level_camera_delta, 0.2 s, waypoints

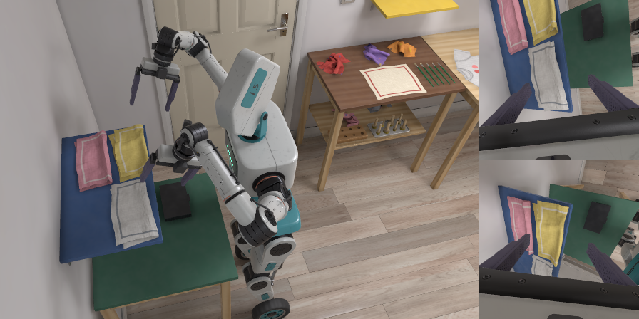R -318 1097 1199, -33 88 -35, 89 41 21, 123. L -228 1097 850, -44 89 10, 88 41 22, 123. Base. Camera 2419, 1 76 65, 100 -1 0

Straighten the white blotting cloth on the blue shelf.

R527495508501500497504 L533494477501501502505 B500500500
